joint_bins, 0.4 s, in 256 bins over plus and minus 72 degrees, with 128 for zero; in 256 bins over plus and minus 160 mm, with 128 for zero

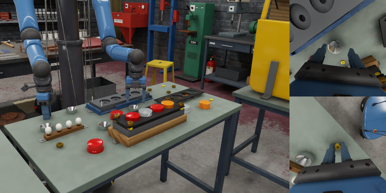R joints -21 34 45 0 -79 -69, 583 -23 14, 0 0 -100, -100 0 0, 22. L joints 23 19 77 0 -96 -30, 516 399 55, 0 1 -100, 13 99 1, 70. Torso joints 769. Base. Camera 1698 269 525, -93 14 -35, 14 99 3

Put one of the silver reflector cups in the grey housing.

128 128 128 128 128 128 31 127 128 128 129 129 133 190 128 128 128 128
